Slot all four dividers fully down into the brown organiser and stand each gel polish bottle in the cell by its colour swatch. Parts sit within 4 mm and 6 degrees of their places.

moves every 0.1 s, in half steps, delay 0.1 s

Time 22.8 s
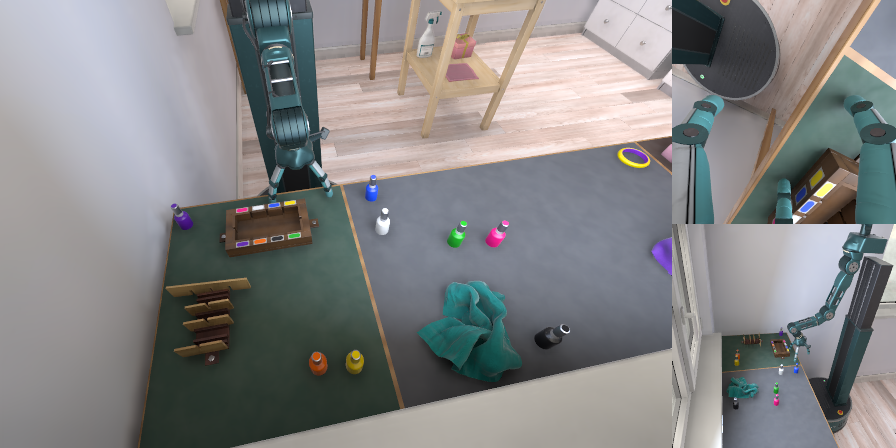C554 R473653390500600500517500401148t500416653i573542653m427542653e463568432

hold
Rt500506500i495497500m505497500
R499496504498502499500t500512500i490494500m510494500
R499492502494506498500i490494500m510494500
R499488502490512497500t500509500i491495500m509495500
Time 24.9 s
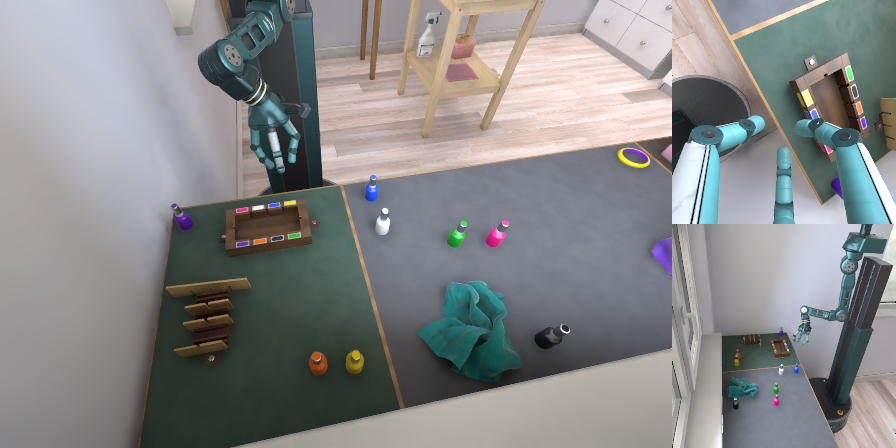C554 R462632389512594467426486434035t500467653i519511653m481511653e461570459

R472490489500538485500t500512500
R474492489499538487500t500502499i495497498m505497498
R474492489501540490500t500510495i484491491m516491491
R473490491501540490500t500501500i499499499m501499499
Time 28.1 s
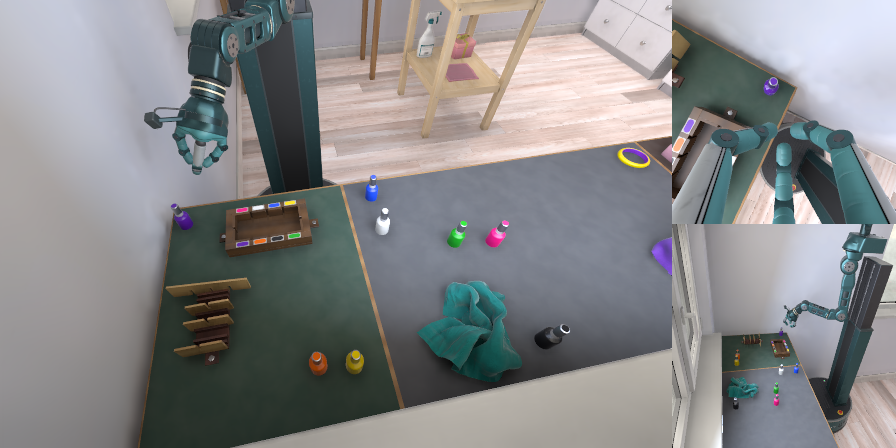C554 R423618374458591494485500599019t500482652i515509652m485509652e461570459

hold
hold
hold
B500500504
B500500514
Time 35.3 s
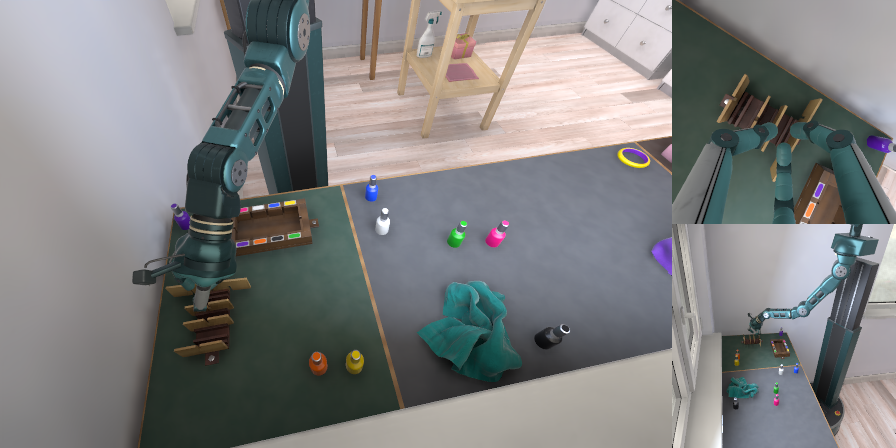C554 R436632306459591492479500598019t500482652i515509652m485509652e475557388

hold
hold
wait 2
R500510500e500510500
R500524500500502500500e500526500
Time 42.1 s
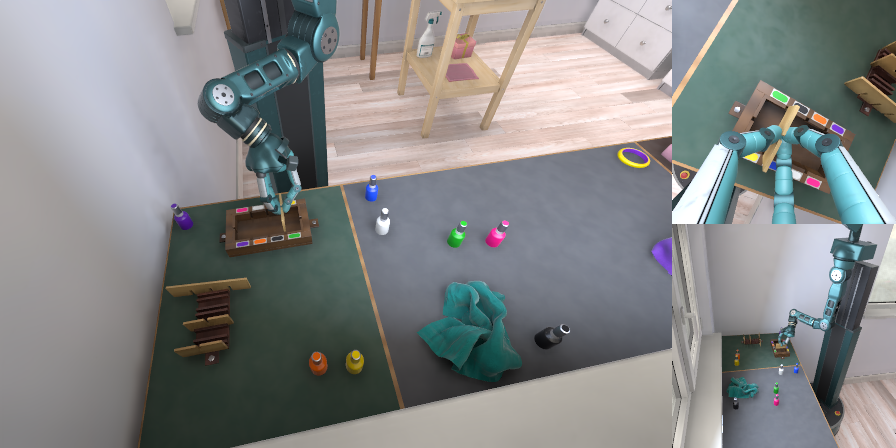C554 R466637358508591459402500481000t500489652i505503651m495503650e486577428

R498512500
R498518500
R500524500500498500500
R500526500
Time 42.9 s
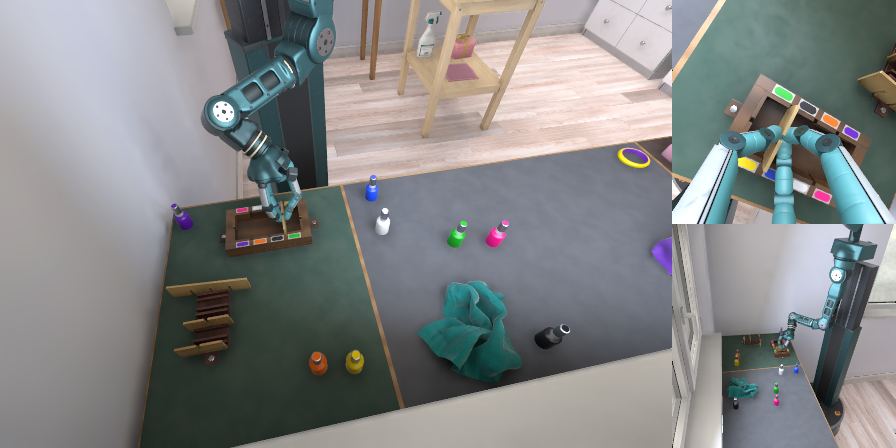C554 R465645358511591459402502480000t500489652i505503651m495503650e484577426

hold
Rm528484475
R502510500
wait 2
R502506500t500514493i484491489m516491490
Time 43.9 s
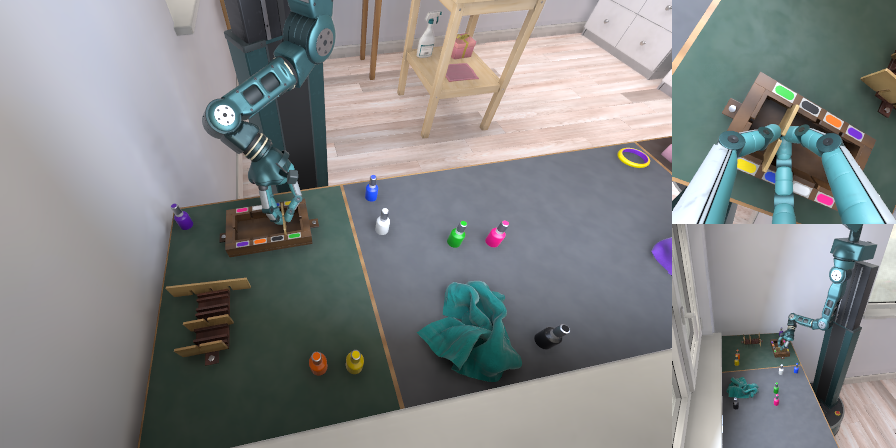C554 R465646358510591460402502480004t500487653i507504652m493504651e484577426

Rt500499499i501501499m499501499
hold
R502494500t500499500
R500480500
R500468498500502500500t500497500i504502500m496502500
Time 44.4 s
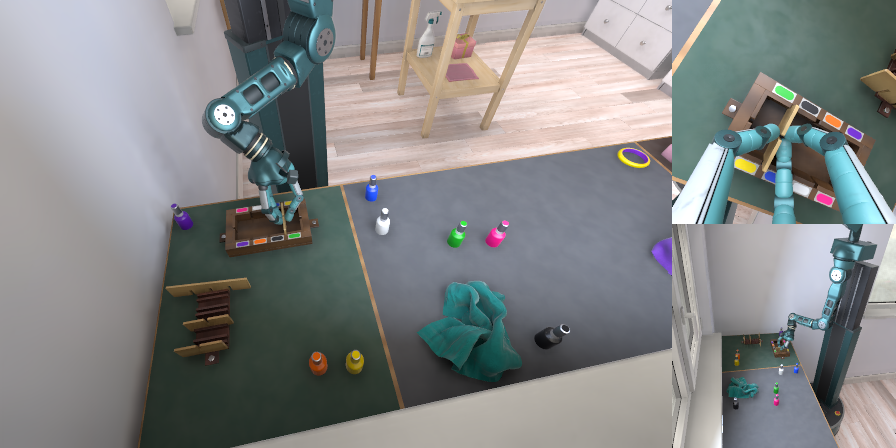C554 R465645358510591460402502480007t500485652i509505651m491505650e484577426

R496462494500506500500i506504501m494504501
R496464488500510500500t500498500m494504502
R491476478500518500500
R485488467500524500500i502501501
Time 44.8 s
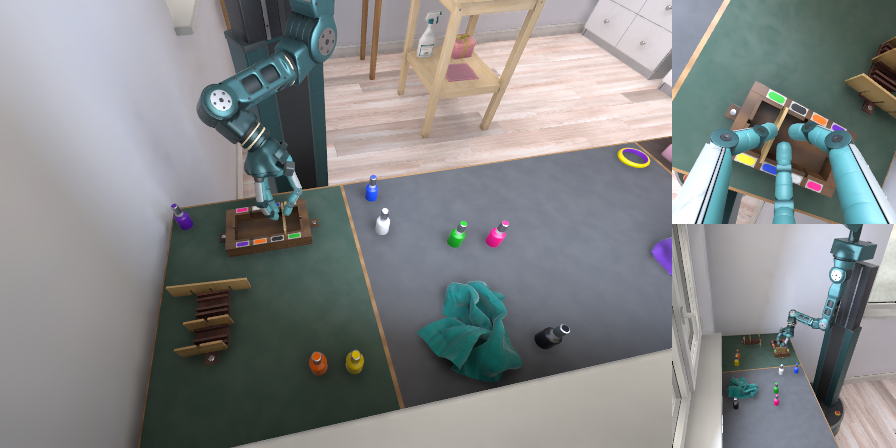C554 R465638356508591459401502485017t500482652i514508652m486508651e485577427

R482492457498532500500i502501501m499501501
R480492451500536500500
R478492449500538500500
R476492447500540502500
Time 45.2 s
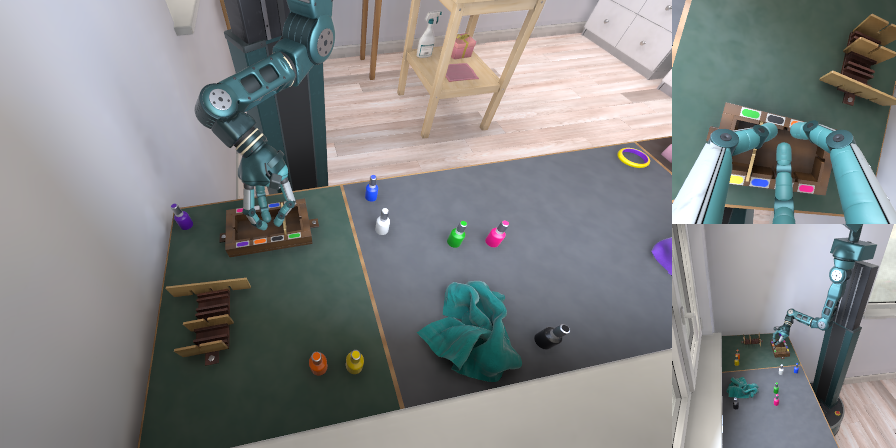C554 R460636347499591459400502508019t500482652i516509653m485509653e484576425

R476492447498540502500
R478492447498540502500
R478492449500540500500
R478492449500540500500
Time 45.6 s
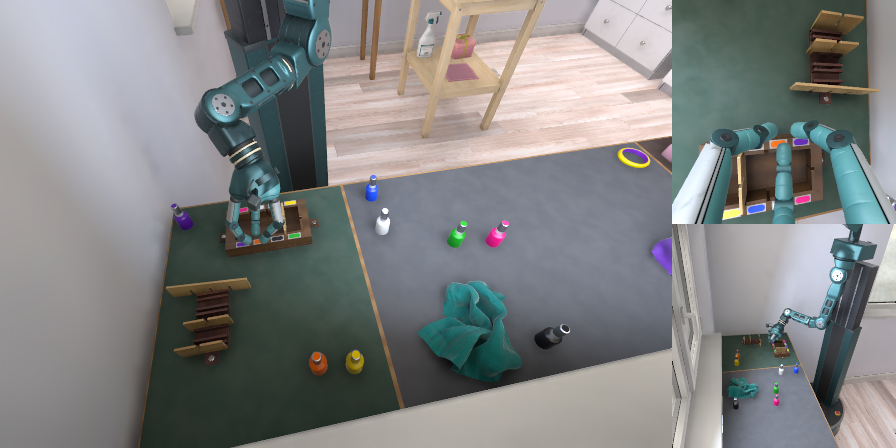C554 R455635337486591461407501535020t500482652i516509653m485509653e482576422

R478492447498538500500
R476492447498538502500
R476492447500540502500
R478492447500540502500
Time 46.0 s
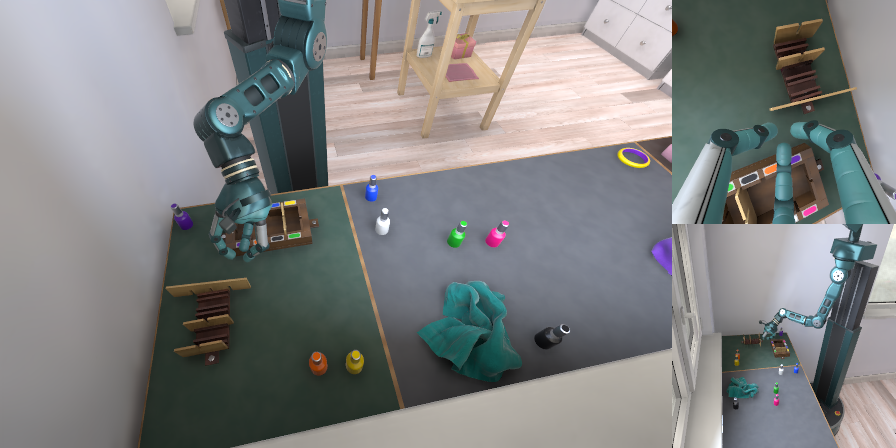C554 R450633326476591466420501560020t500482652i516509653m485509653e480575416

R478492447500538502500
R478492447500538500500
R476492447500540500500
R476492447500540502500
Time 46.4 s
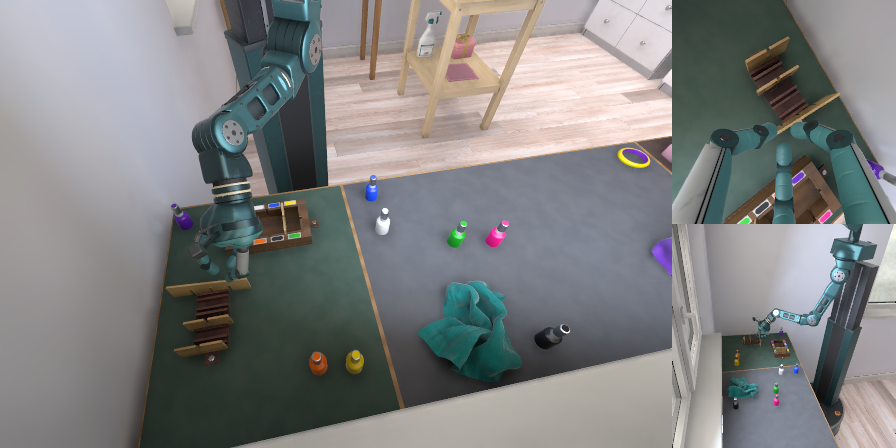C554 R445632315467591475439500580020t500482652i516509653m485509653e478573406

R478492447500540502500
R478492447498538502500
R480492451498536500500
R482494457500532500500
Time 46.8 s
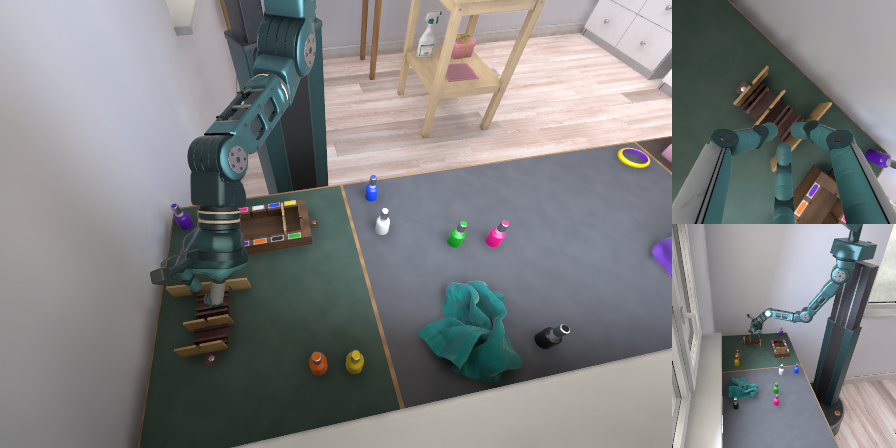C554 R440630305460591485464500593020t500482652i516509653m485509653e476568394

R485494467500526500500
R491496478500518500500
R494498488500510500500
R498498494
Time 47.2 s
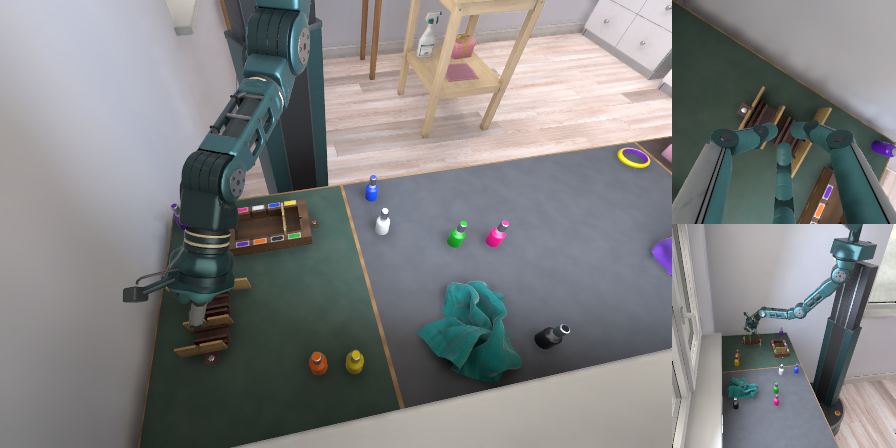C554 R437629299459591492480500598020t500482652i516509653m485509653e475561383

hold
R500500500
hold
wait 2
R500510500e502512502
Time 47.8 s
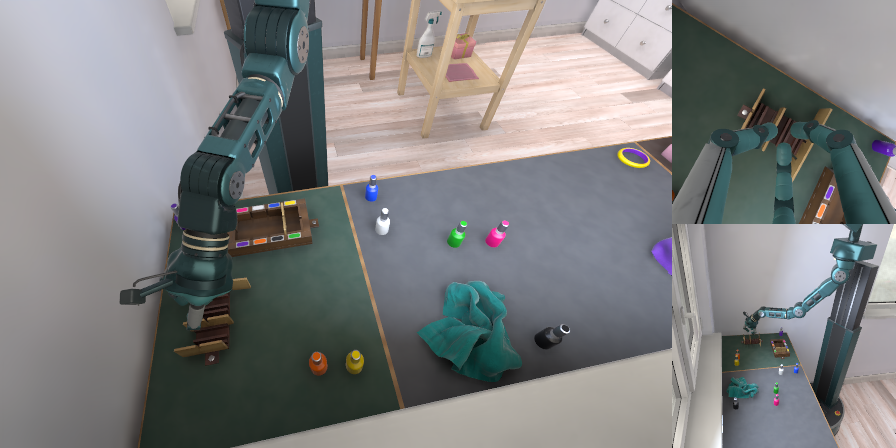C554 R437629298459591492480500598020t500482652i516509653m485509653e474560382

R500526500e502528502
R500542502500502500500e502542502
R500544500e502546502
R500538500e502540502
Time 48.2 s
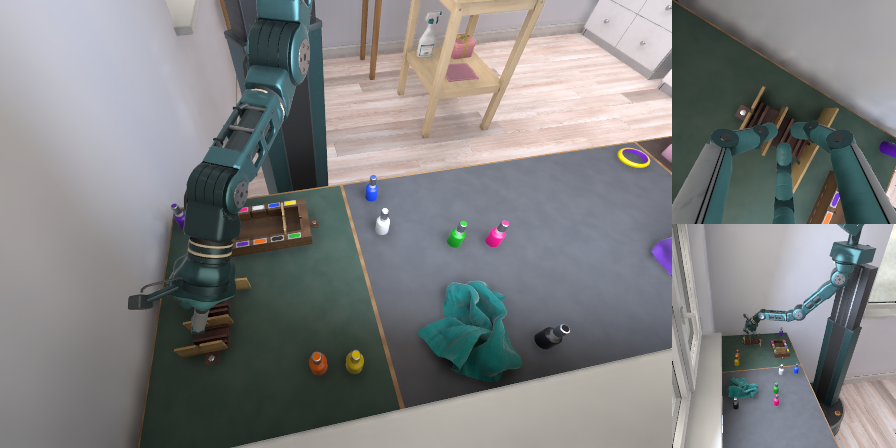C554 R437635298459591492481500598020t500482652i516509653m485509653e474565382

R500522500e500526502
hold
R500500500
hold
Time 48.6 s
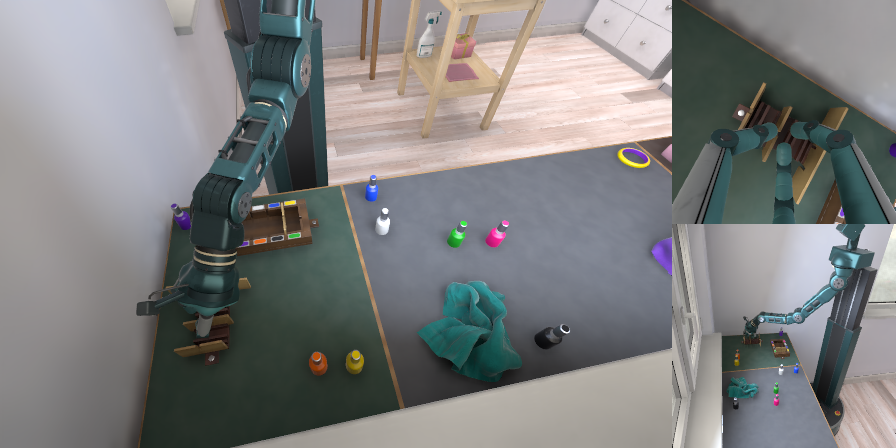C554 R437639298458591492481500598020t500482652i516509653m485509653e475571382

hold
R502506500
R502512500
R500524500
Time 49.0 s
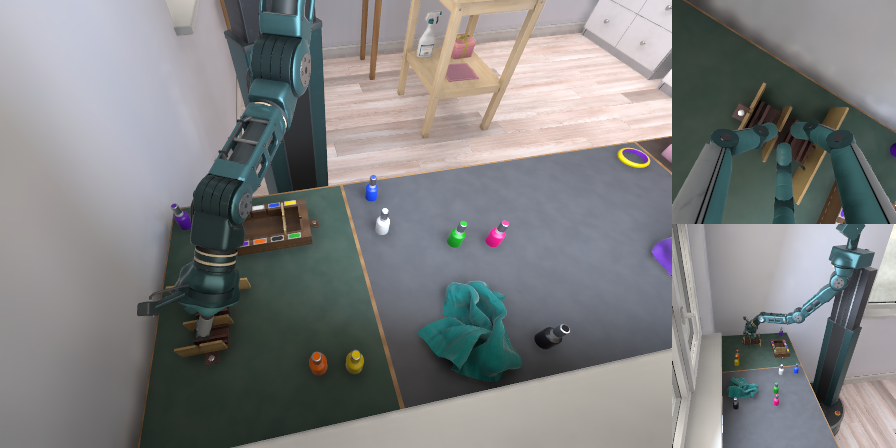C554 R437640298458591492481500598020t500482652i516509653m485509653e475570382

R500532500t500502501i497498500m503498500
R500530500t500504501i495497500m505497500
R500520498
R500510500t500506500i495497500m505497500
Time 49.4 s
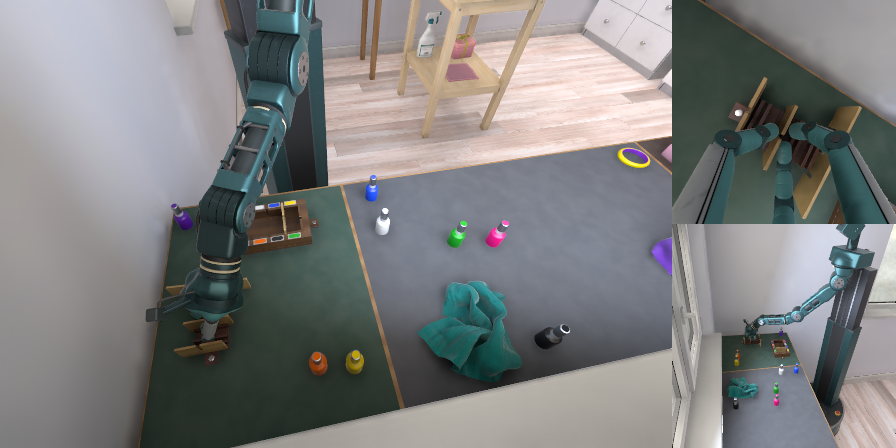C554 R437645298458591492481500598014t500484653i513508653m487507653e474568379

Rt500506500i495497500m505497500
Rt500506500i495497500m505497500
Rt500500499i494497499m501500499
Rt500508496i492496495m507496495
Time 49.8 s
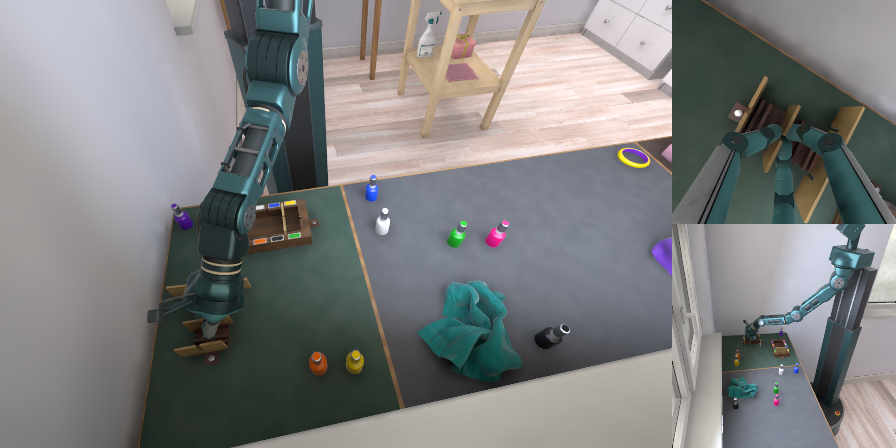C554 R437646298458591492481500598006t500488654i509505654m491505654e474568379

Rt500518489i481489486m519489486
Rt500528482i473484476m529483476
R500490500t500530480i471483474m530482474e500490500
R500472500i470483473m530483473e500474500
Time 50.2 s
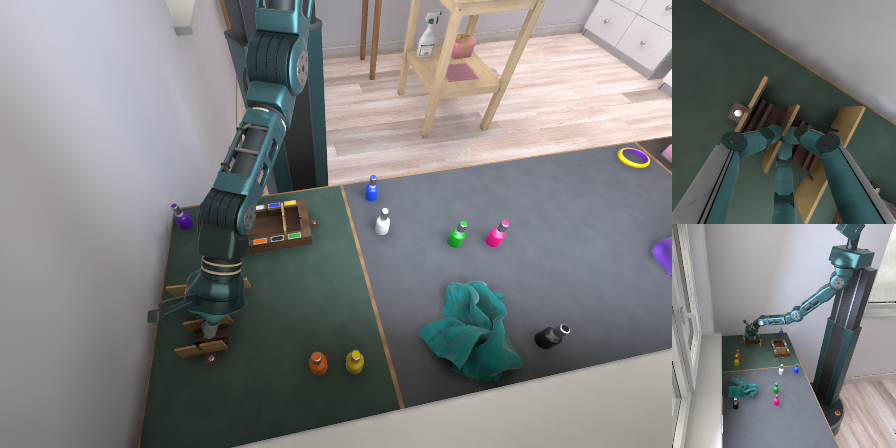C554 R437646298458591492481500598000t500489653i505503651m494503651e474568379

R500456500t500529481m529483474e502464504
R500448500e502464508
R500452502e502464506
R500458500e500460502
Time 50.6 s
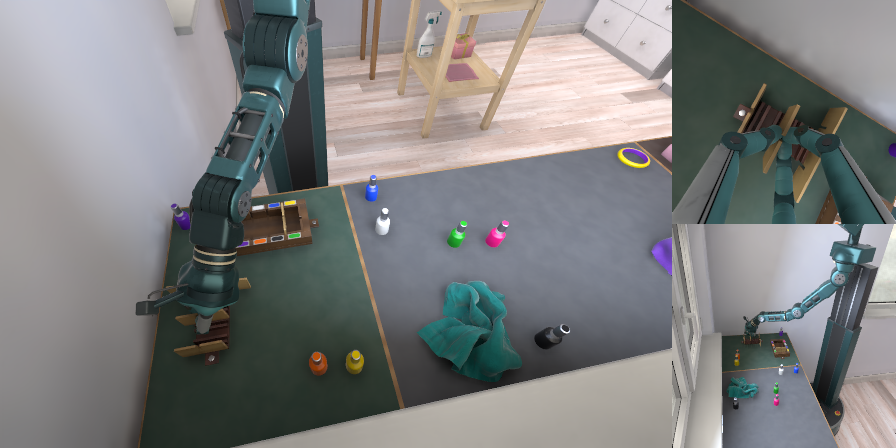C554 R437637298458591492481500598000t500489653i505503651m495503651e474562379

R500466500e500458500
R500476500e498456494
Re498472494
hold
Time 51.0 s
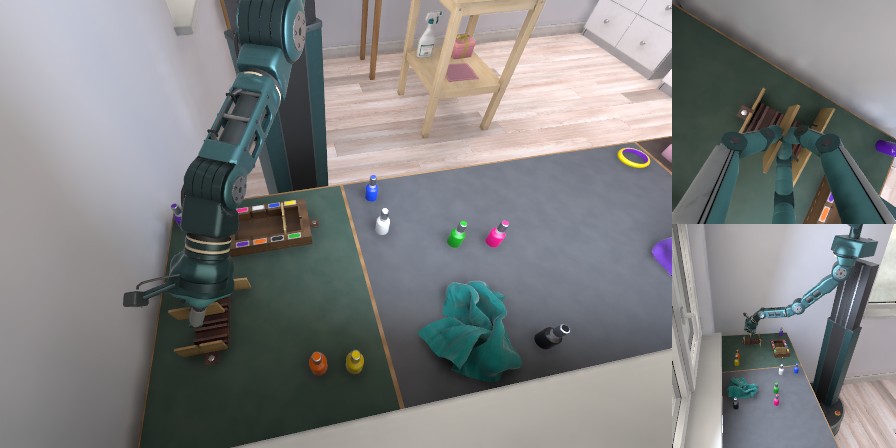C554 R437631298458591492481500598000t500489653i505503651m495503651e474554379

hold
hold
hold
R502500502500498500500
R502500504500496500500
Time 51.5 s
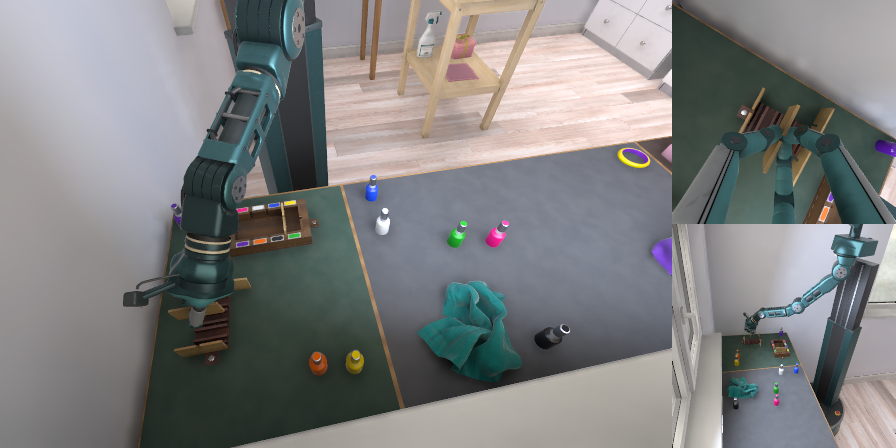C554 R437631298458591492481500598000t500489653i505503651m495503651e474553379

R504500510500492500500
R505500518500488500500
R509502530500480500500
R511500538500472500500
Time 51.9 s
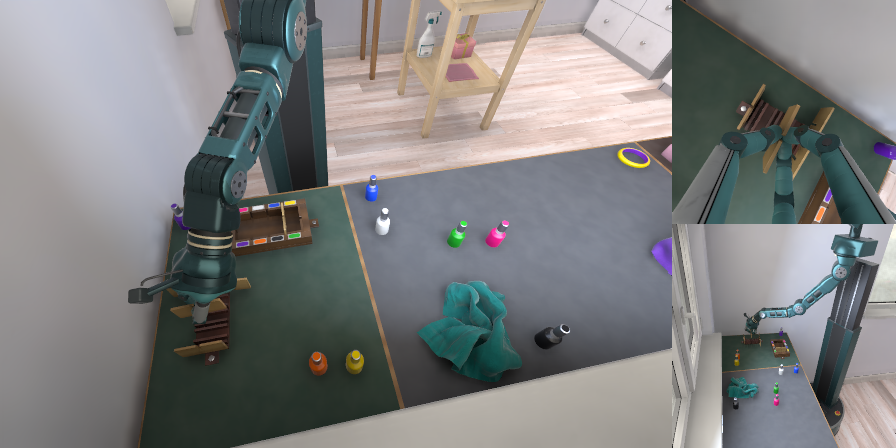C554 R438631300459591490476500597000t500489653i505503651m495503651e474556382

R514500547500464500500
R514500551500462500500
R516502553500460500500
R514502551500460500500
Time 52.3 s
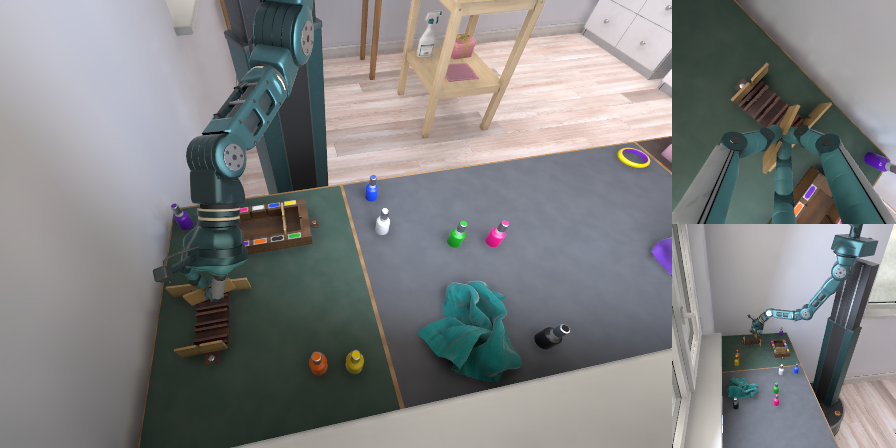C554 R441631309462591481455500589000t500489653i505503651m495503651e476564396

R514502551500460500500
R514500551500460500500
R516500553500460500500
R516502553500460500500
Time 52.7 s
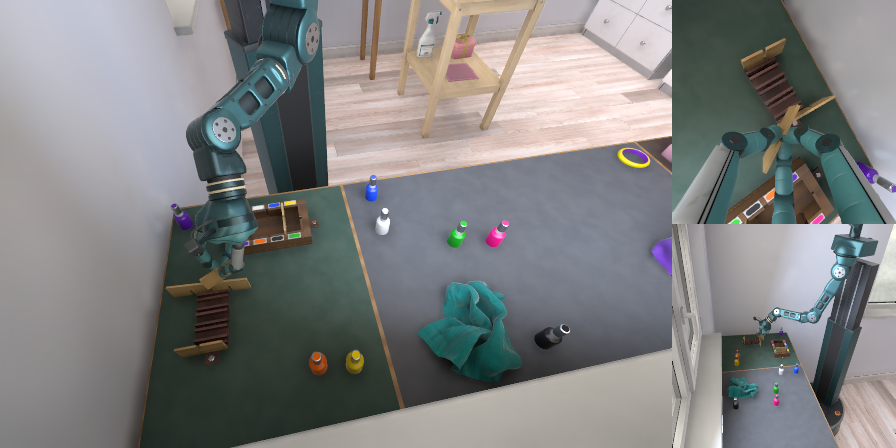C554 R444631319469591471431500573000t500489653i505503651m495503651e477568408

R514502553500462500500
R514502551502462500500
R514502551502460500500
R514502551502460500500
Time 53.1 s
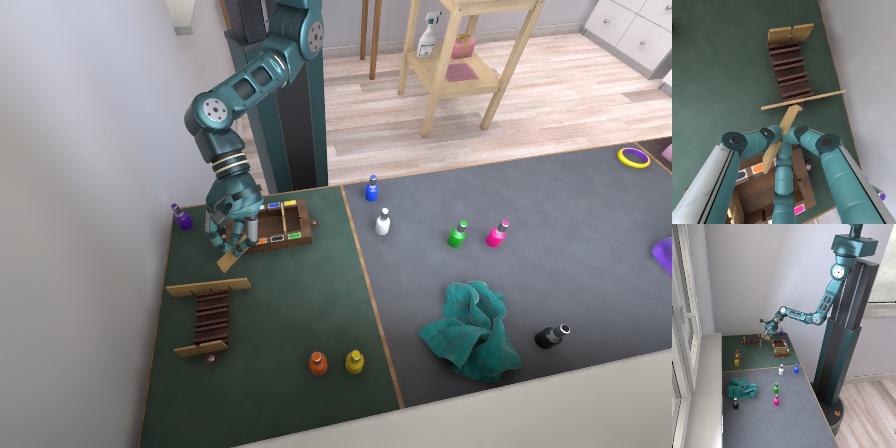C554 R447632330478590463414500551000t500489653i505503651m495503651e479570416

R514502553500460500500
R514500551500460500500
R514502551502460500500
R514502551502462500500
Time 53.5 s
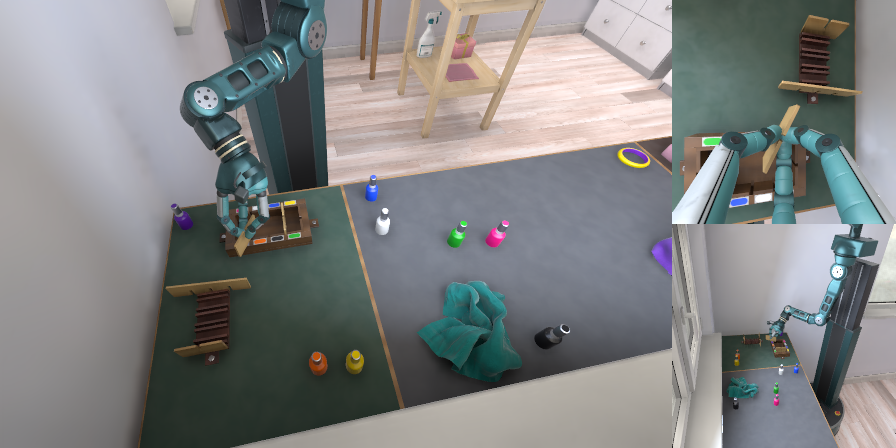C554 R451632340490590458403500524000t500489653i505503651m495503651e480571420

R514502551502462500500
R514502549502462500500
R512502542502466500500
R511506534500472500500
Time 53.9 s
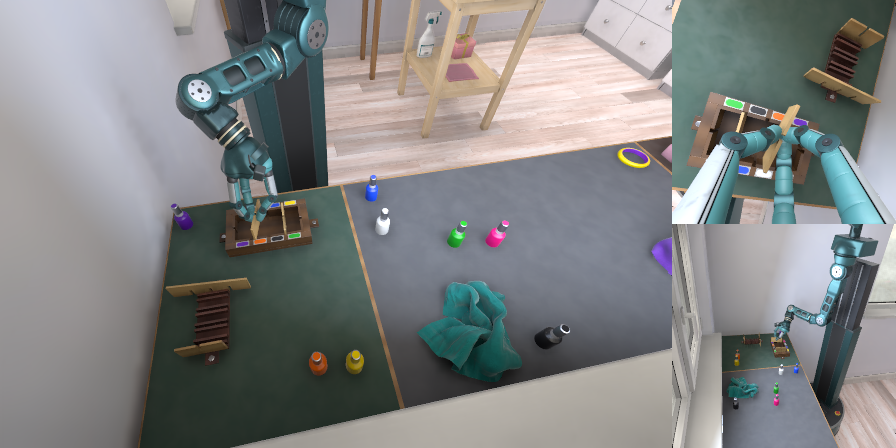C554 R454632350501591457400500497000t500489653i505503651m495503651e480571422

R507516524500482500500
R505526516502488500500
R504524508502494500500
R500516502
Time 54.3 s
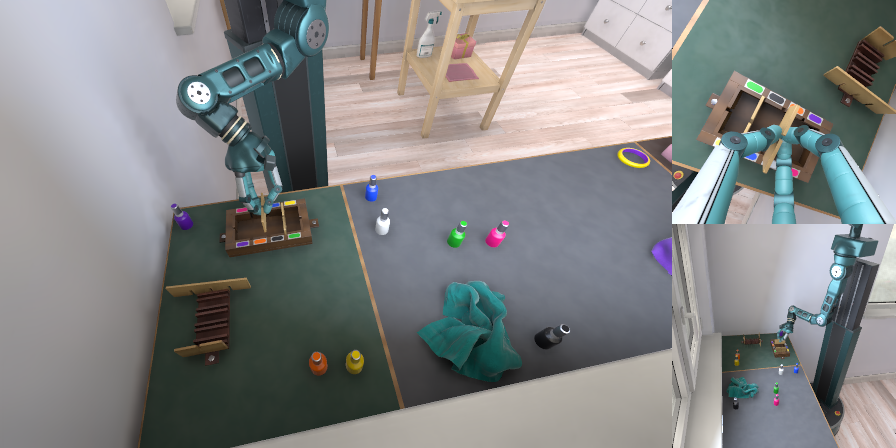C554 R456635356507591458402500482000t500489653i505503651m495503651e480571423

R500508500
hold
hold
hold
hold
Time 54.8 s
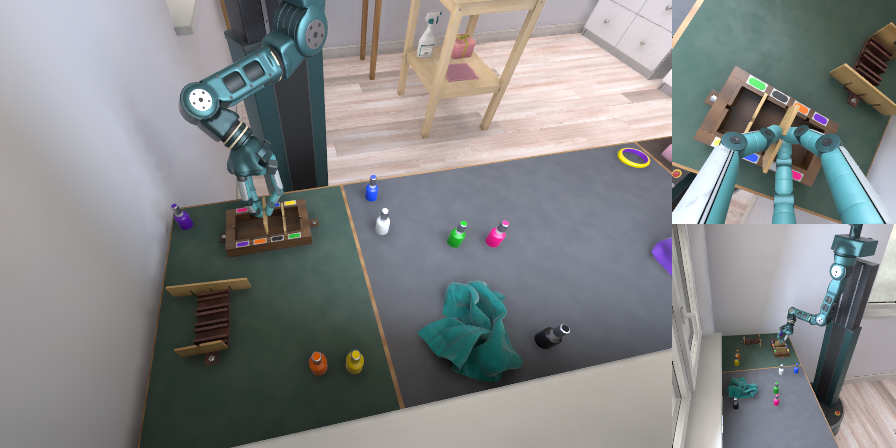C554 R456637356508591459402500481000t500489653i505503651m495503651e480571423

R500500500500498498500
R498500502498498496500
R498502502498498494500
R498506500
R498514500498500498500
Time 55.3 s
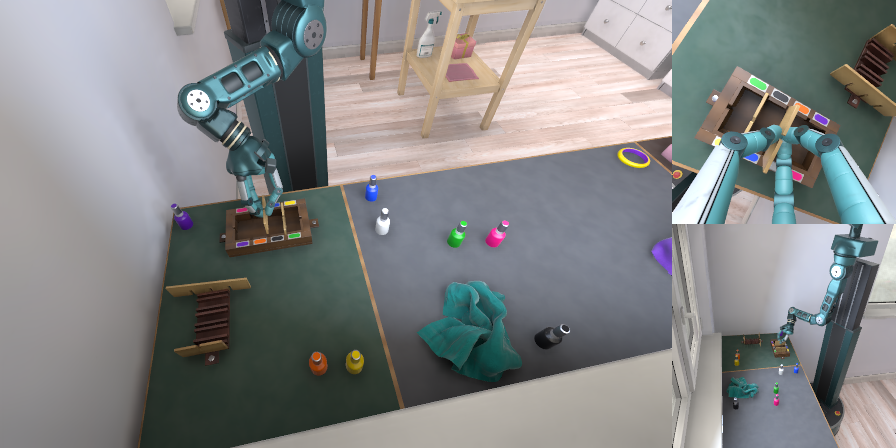C554 R456638356511590458402502480000t500489653i505503651m495503651e479571422

R498522500
R500528500
R500530500
R502532502
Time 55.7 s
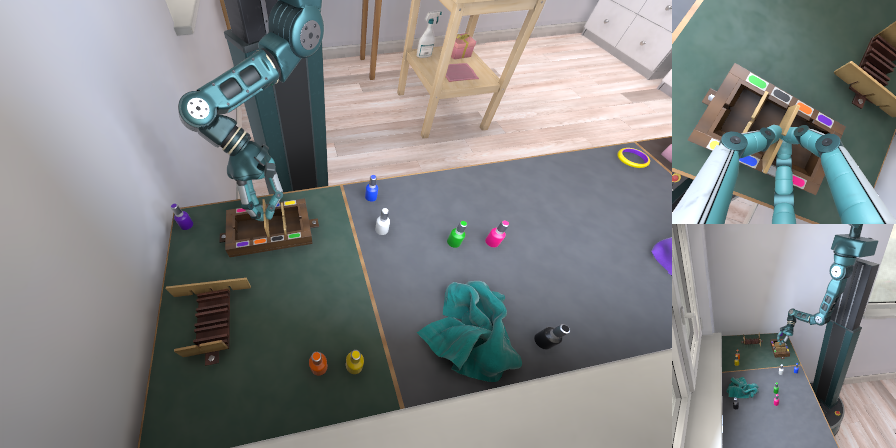C554 R456641356511589457402503480000t500489653i505503651m495503650e478571421

R500530500502500500500
R500524500
R500518500
hold
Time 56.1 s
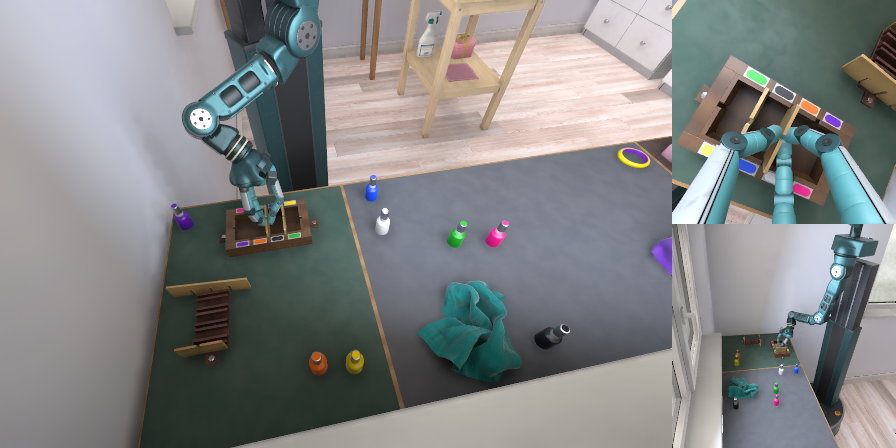C554 R456646356512590457402503480000t500489653i505503651m495503650e476570419

hold
hold
R502506500t500515492i484491489m516491489
R502502500t500500501i499500500m501500500
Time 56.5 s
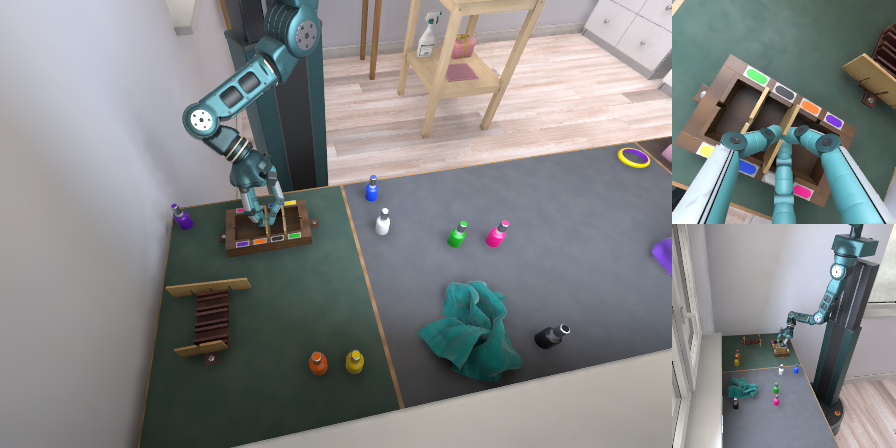C554 R456646356512589457402503480000t500489653i505503651m495503650e476570419

R502500500t500499500i501500500m499500500
R502500500t500499500i501501500m499501500
Rt500499499i501501499m499500499
Rt500498499i502501499m499501499
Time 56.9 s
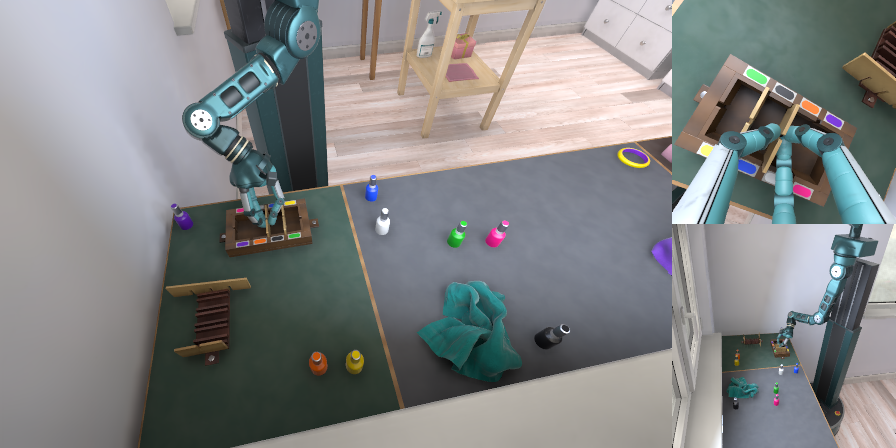C554 R456646356512590458402503480004t500486654i507504652m493504651e476570420

R500498502t500497499i502501499m498501499
R500494502i502501499
R500482500t500500499i501501500m498501500
R500468496t500499500i504502501m496502501
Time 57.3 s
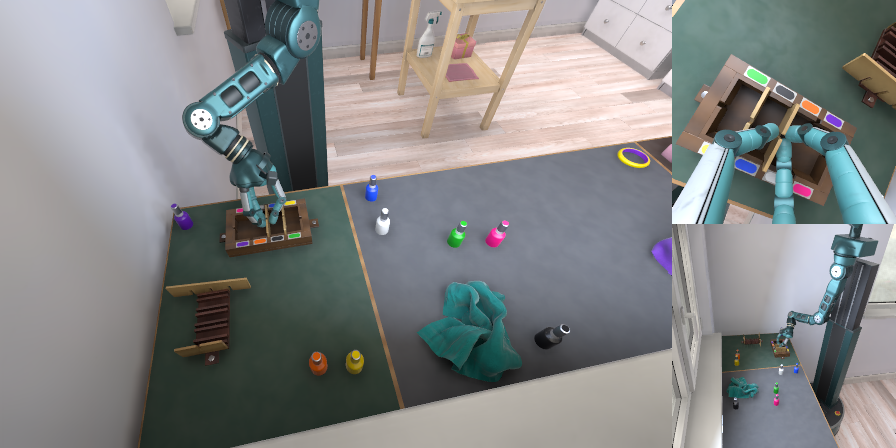C554 R456646356512590458402503480009t500483653i509505651m491505650e476570420

R498458492500506500500t500498500i505503501m495503501
R497458484500510500500i505503501m495503501
R495468474500518500500m496502501
R491478462500524500500i502501501
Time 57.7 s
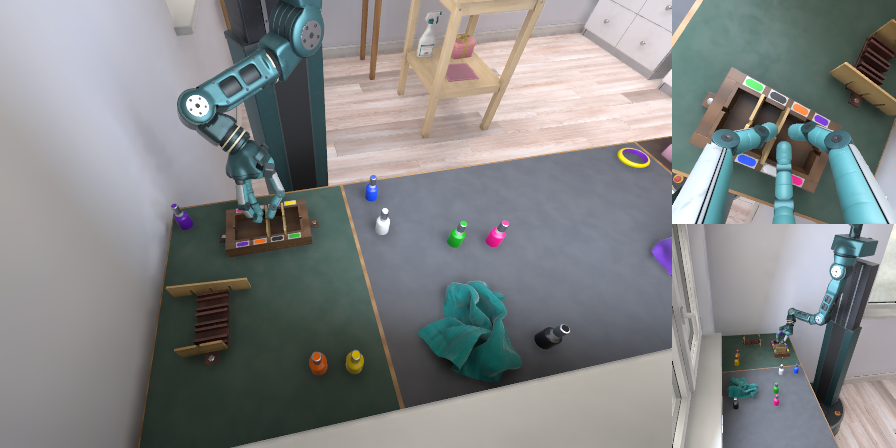C554 R456638355510590457401503483016t500482652i514508651m487508651e478571421

R488480452500532500500
R484476443500536500500
R484476439500538500500
R486474439500540500500
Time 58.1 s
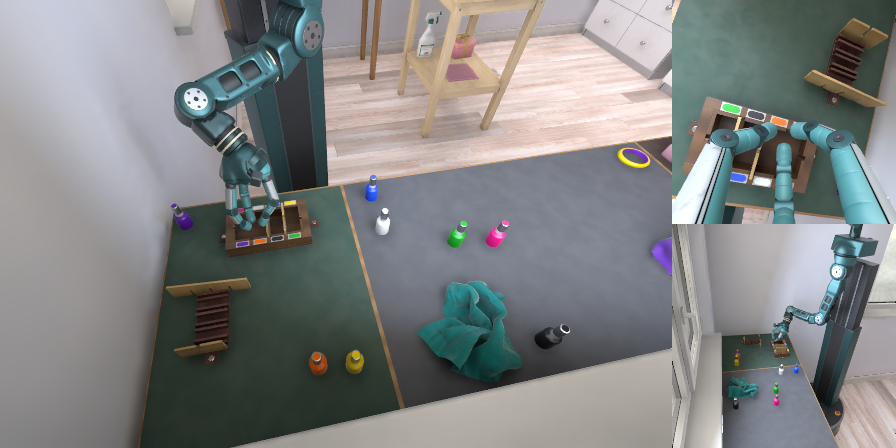C554 R453634346501590457400503504020t500481652i515509652m485509652e478571420

R486474439500540500500
R486474439500540500500
R484474437500540502500
R484474437500538502500
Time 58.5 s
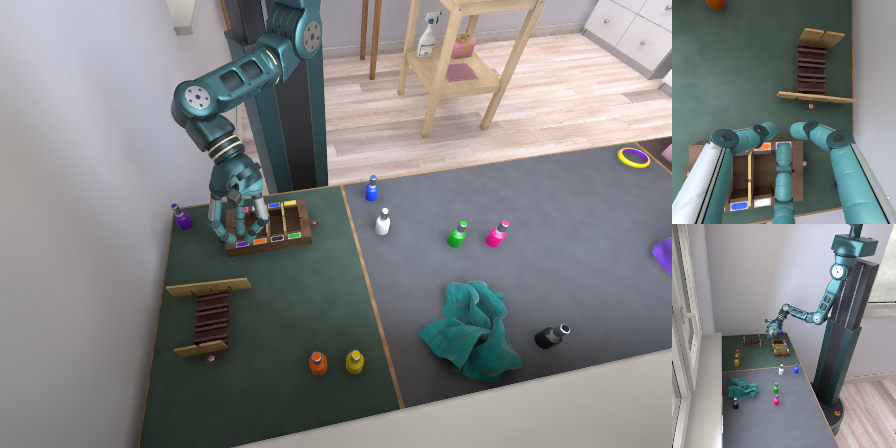C554 R450629333489591459405503532020t500481652i516509652m485509652e477570416

R484476439500538500500
R486476439498540500500
R486474439500540502500
R486474437500540502500
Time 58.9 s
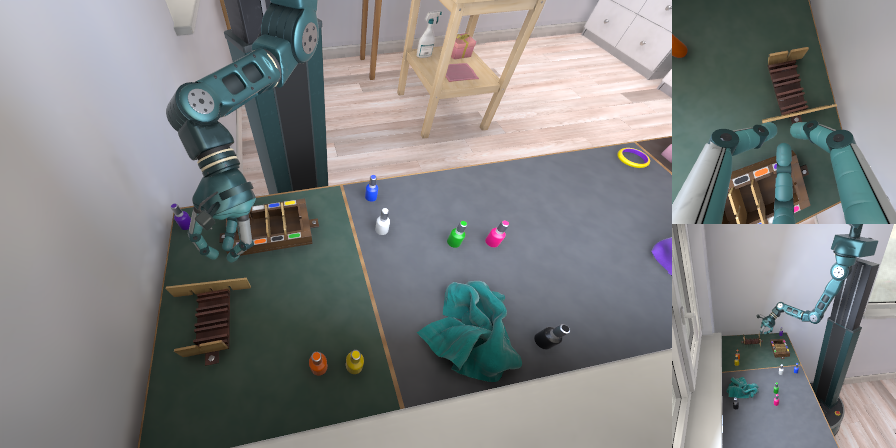C554 R446623320478591464418502557020t500481652i516509652m485509652e476568409

R484474437500538500500
R484476439500538500500
R484474439500540500500
R484474437500540502500
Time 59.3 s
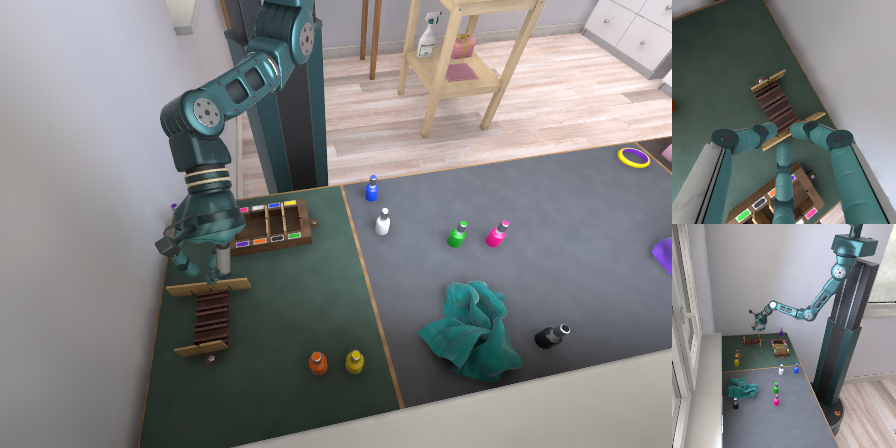C554 R442618308468591472436501577020t500481652i516509652m485509652e475564399

R486474437500540502500
R486476439500538500500
R486476443500536500500
R488480450500532500500
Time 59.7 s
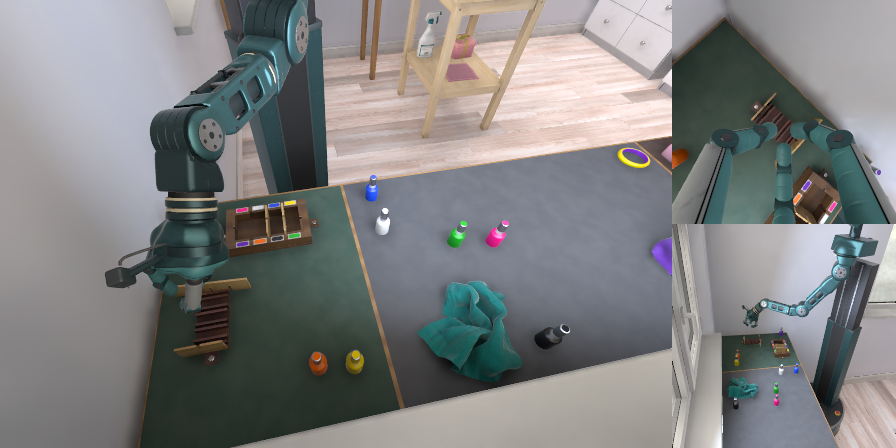C554 R439613295461591483460501592020t500481652i516509652m485509652e474557385

R491484460500526500500
R493488474500518500500
R497492486500510500500
R498496494
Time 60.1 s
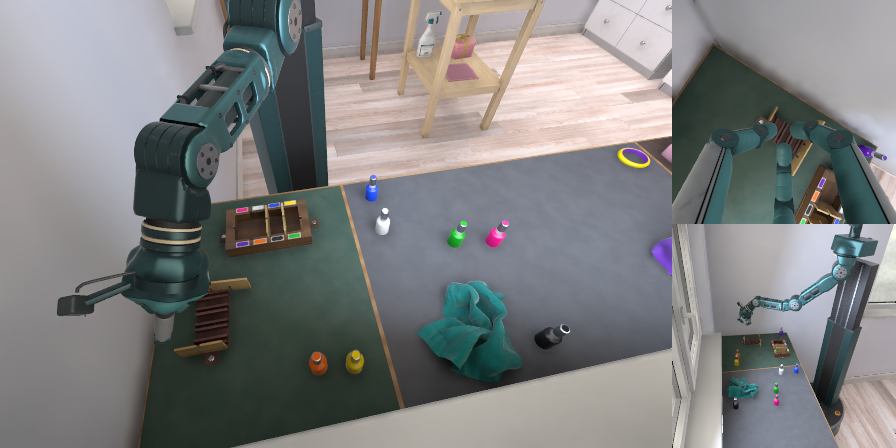C554 R437610287459591491478500598020t500481652i516509652m485509652e473548373

R500498498500502500500
hold
hold
hold
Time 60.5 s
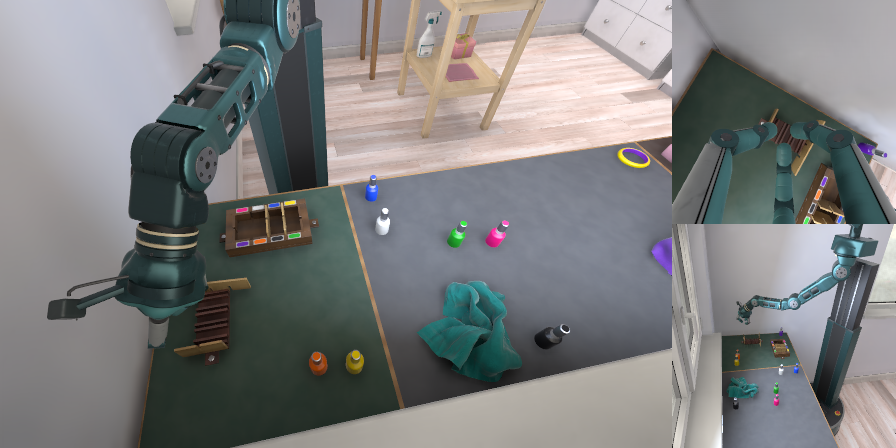C554 R437609286459591492481500598020t500481652i516509652m485509652e473546371

R500504500
R500514500e500514500
R500528500e500530502
R500544502e500544502
R500554500e500544500
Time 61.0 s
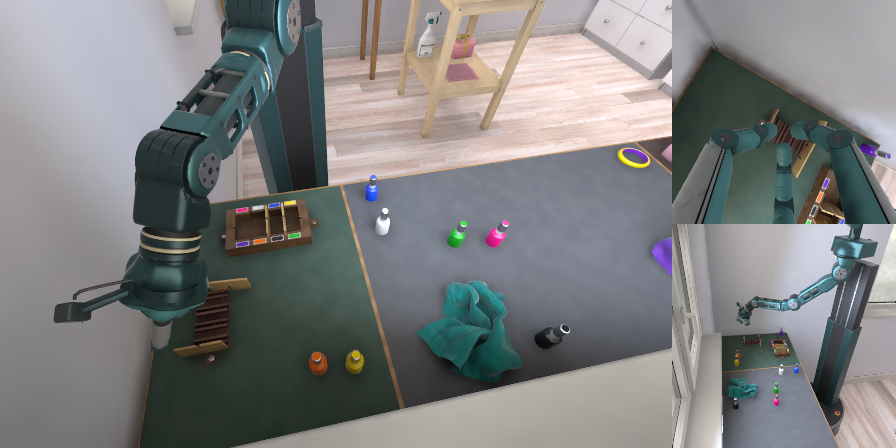C554 R437612286459591492481500598020t500481652i516509652m485509652e473549371

R500556500e500544498
R500548500e500544500
R500542500e500544500
R500544500e500544500
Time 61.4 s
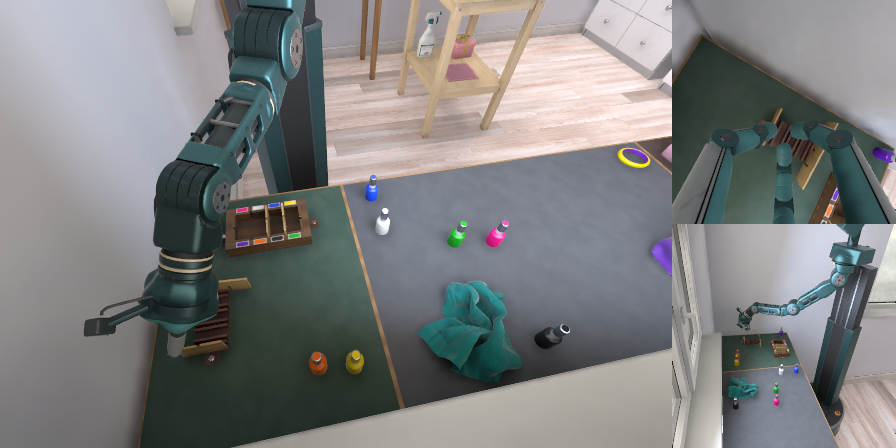C554 R437623286459591492481500598020t500481652i516509652m485509652e473558371

R500546500e500544500
R500544500e500546500
R500544500e500546500
R500542500e500546502
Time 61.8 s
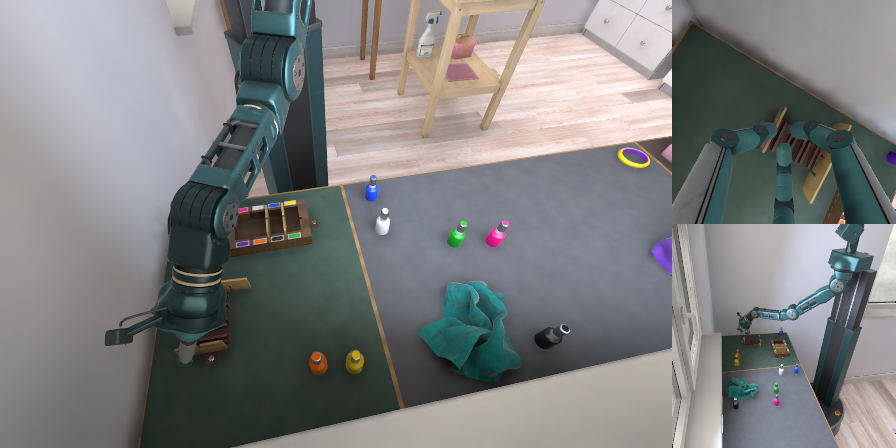C554 R437632286459591492481500598020t500481652i516509652m485509652e473567371

R500534500e502548502
R500518500e502536504
hold
hold
